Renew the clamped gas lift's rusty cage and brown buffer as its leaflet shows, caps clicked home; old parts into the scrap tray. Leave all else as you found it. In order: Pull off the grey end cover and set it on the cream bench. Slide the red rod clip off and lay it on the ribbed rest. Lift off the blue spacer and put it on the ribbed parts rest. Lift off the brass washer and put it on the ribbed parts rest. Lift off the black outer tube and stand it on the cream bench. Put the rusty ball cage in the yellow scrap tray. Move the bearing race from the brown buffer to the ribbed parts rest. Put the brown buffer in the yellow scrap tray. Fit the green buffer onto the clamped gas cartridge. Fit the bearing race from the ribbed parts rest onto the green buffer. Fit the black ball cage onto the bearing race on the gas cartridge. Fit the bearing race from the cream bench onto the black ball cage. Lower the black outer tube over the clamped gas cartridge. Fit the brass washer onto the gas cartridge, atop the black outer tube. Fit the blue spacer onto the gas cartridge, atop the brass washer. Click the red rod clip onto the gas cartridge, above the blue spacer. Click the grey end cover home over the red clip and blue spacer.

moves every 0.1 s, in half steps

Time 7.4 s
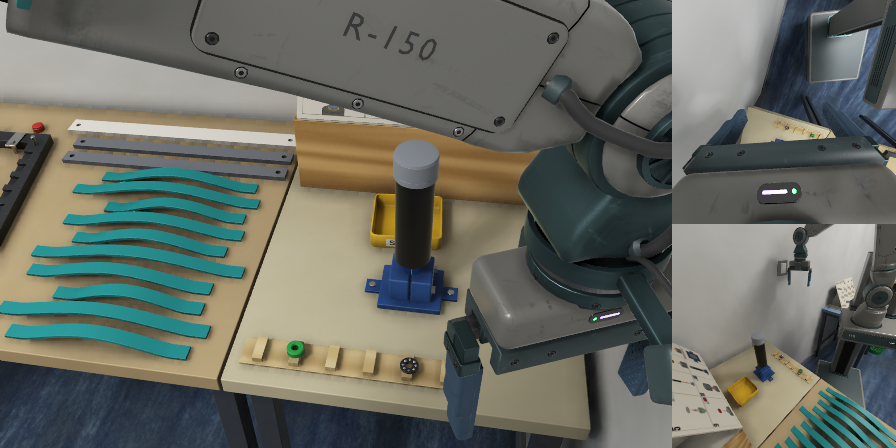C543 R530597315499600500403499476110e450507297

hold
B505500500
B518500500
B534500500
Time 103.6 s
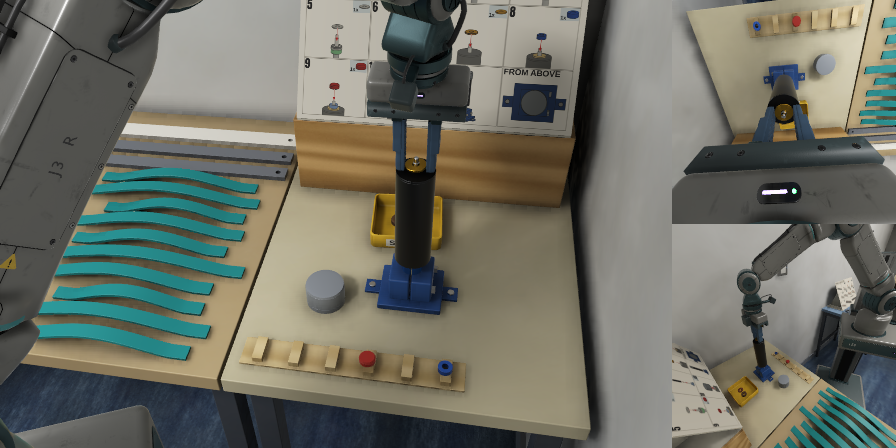C543 R518632420500600500402500518026e470532359

hold
R500504500500500500511
hold
R500504500
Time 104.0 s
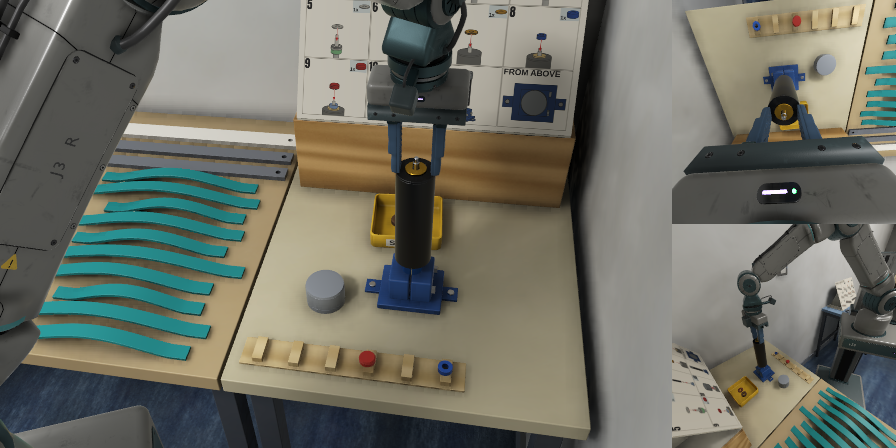C543 R518632420500600500402500518037e470532359

hold
R500500500
R500478500
R500456494
R505458470
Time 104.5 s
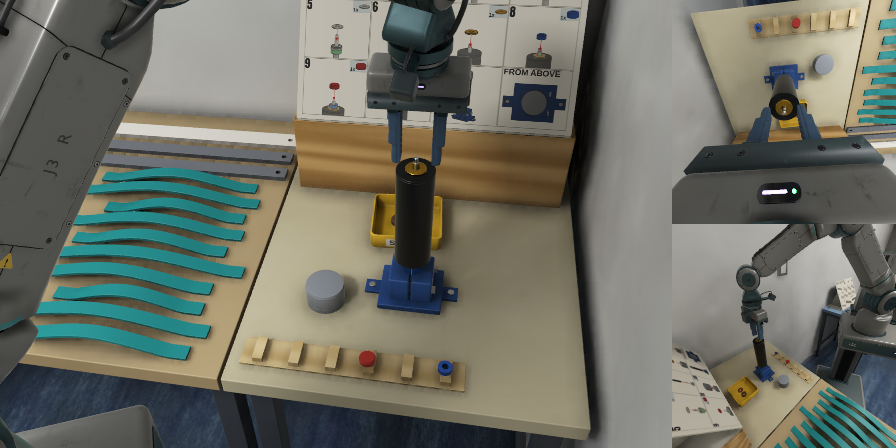C543 R518627420500600500402500518037e469531358

R513480444500500500497
R519506418
R521522406
R521544406e514486456
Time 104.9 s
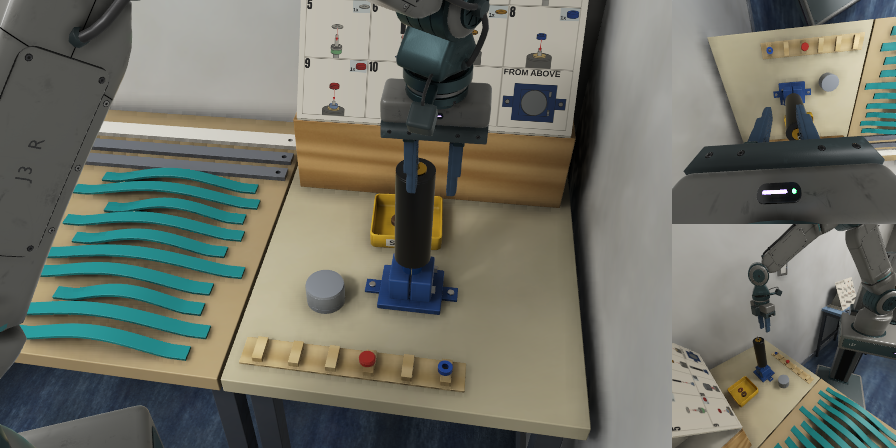C543 R522629403500600500402500518034e468525350

R520560414500500500497e523498467
R517576428
R513586441
R509596455
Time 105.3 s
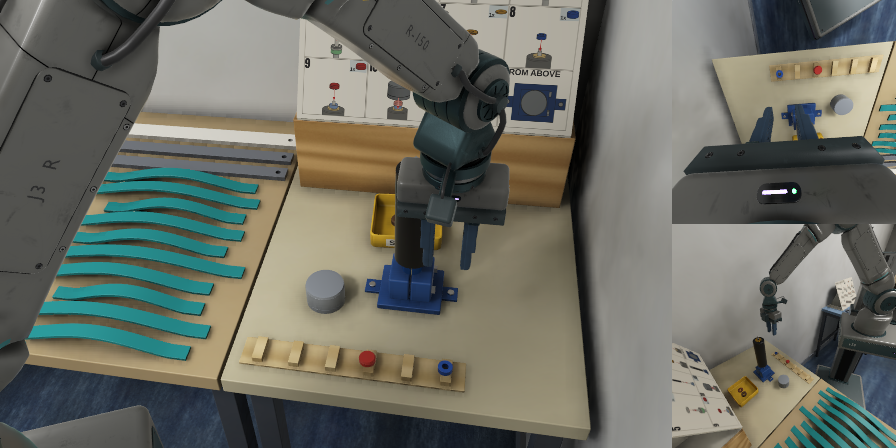C543 R525645389500600500402500518031e474527346

R506602466
R505606476
R503606483
R503604489
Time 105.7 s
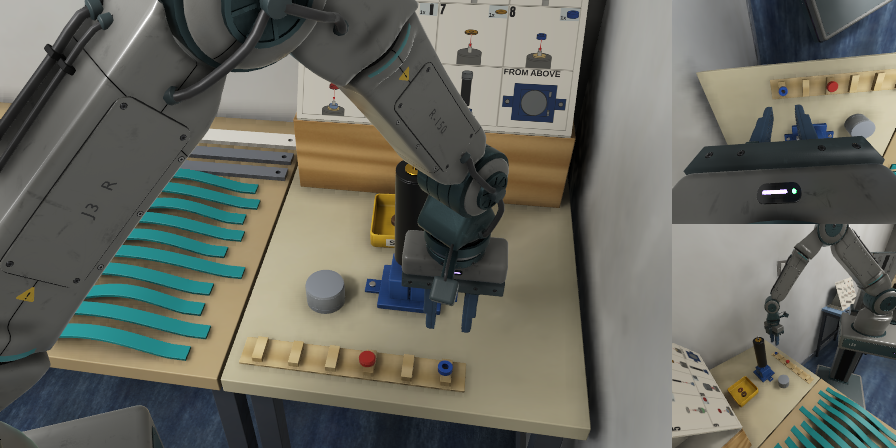C543 R526666384500600500402500518031e483536349

R500598492
R500578497
R500552500
R500524500
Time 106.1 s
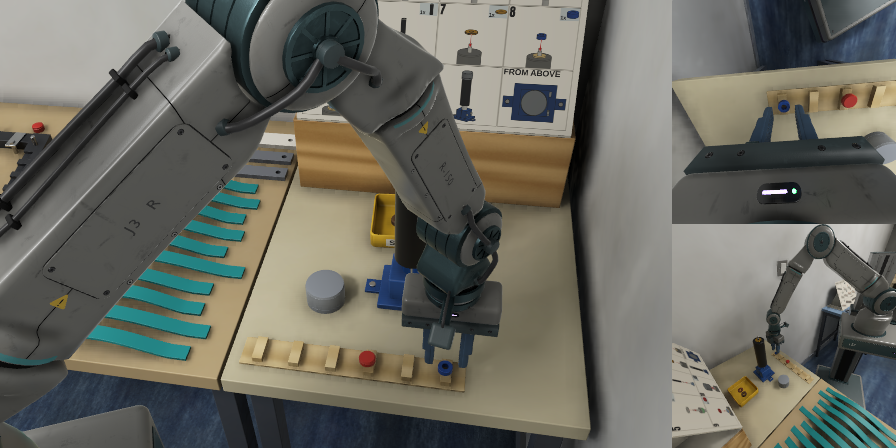C543 R526681383500600500402500518031e490547354

R500508500
hold
R500500500
R499502499
R499512499
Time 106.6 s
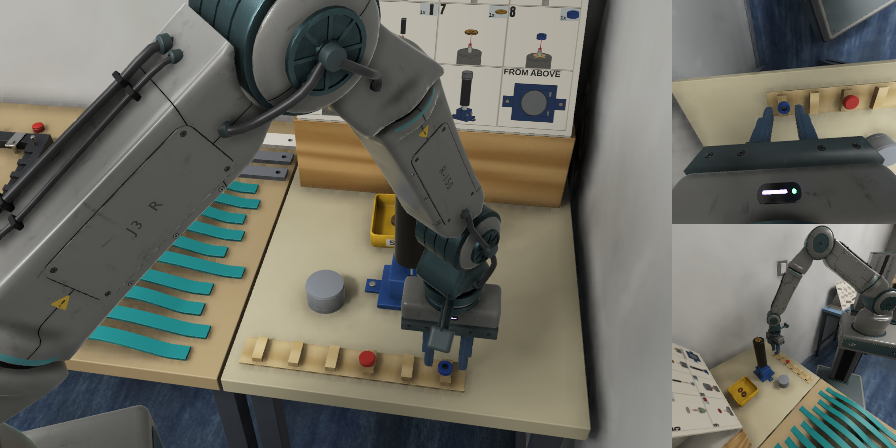C543 R526681383500600500402500518031e490548354

R501522499
R501518499
hold
R499500499
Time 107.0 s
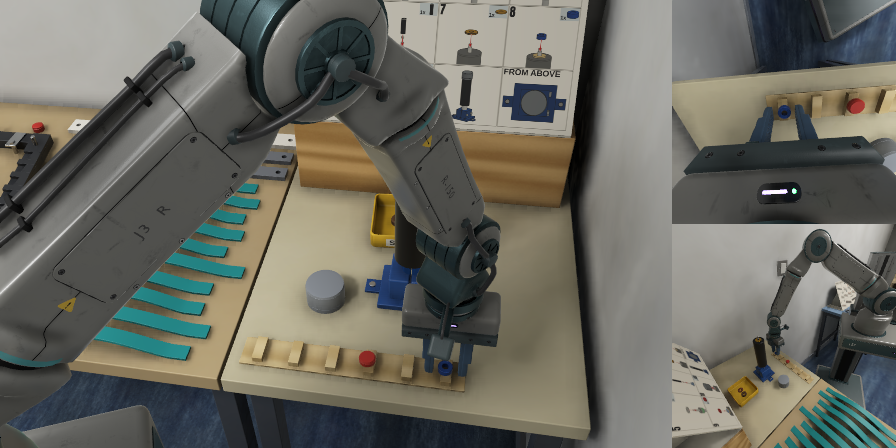C543 R526684383500600500402500518031e491550355

R500500500500500500469
hold
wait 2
R499496501
R499476501
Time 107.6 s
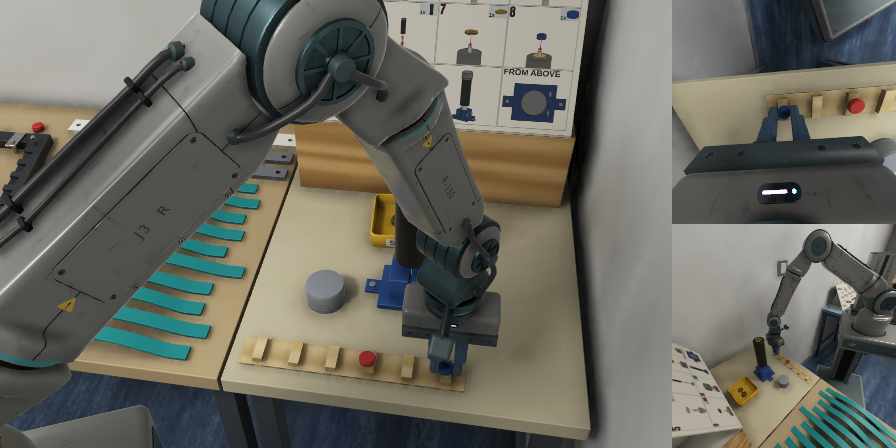C543 R526684383500600500402500518018e491550355

R499452501
R498420504
R498396510
R495384518
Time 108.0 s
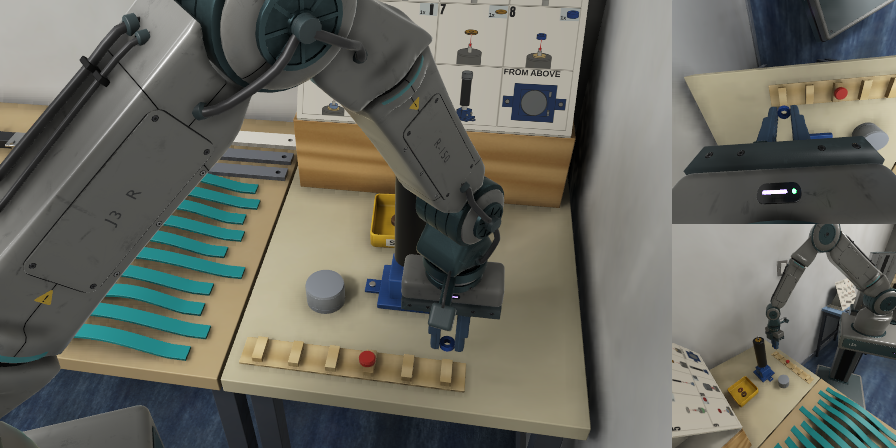C543 R526669384500600500402500518018e485540351

R492384527
R491390539
R490394551
R486400561
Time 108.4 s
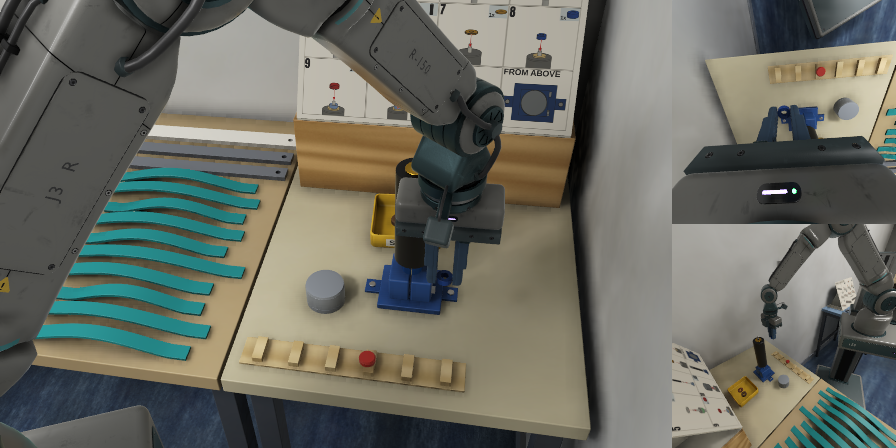C543 R524647392500600500402500518018e475529348

R486406569
R484414579
R483424586
R481438590
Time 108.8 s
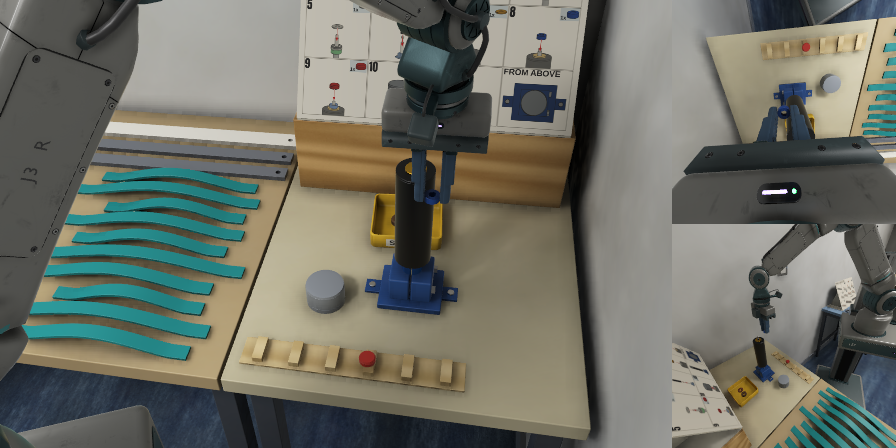C543 R521628407500600500402500518018e469526351

R481456584
R487486559
R494514531
R498518513
